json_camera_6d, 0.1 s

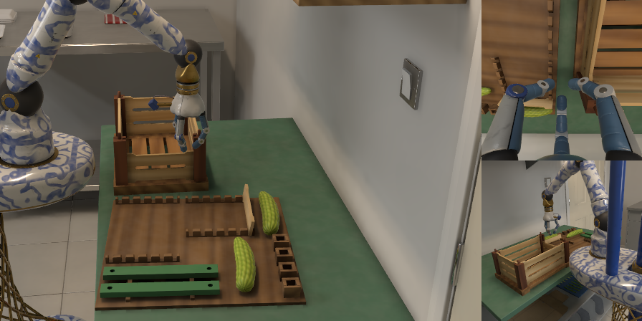R -144 -45 1906, -4 91 42, 37 -38 85, 25, tips 0 -21 146, 18 10 146, -18 10 146. Base. Camera 956, 2 -90 -43
{"arm": {"position": [-0.144, -0.045, 1.906], "rotation": [-0.929, -0.186, 0.319, 0.367, -0.379, 0.850], "gripper": 0.025, "thumb": [0.000, -0.021, 0.146], "index": [0.018, 0.010, 0.146], "middle": [-0.018, 0.010, 0.146]}, "base": [0.000, 0.000, 0.000]}

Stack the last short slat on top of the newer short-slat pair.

{"arm": {"position": [-0.107, -0.018, 1.890], "rotation": [-0.806, -0.274, 0.525, 0.592, -0.326, 0.737], "gripper": 0.026, "thumb": [0.000, -0.021, 0.146], "index": [0.017, 0.010, 0.146], "middle": [-0.018, 0.010, 0.146]}, "base": [0.000, 0.000, 0.000]}
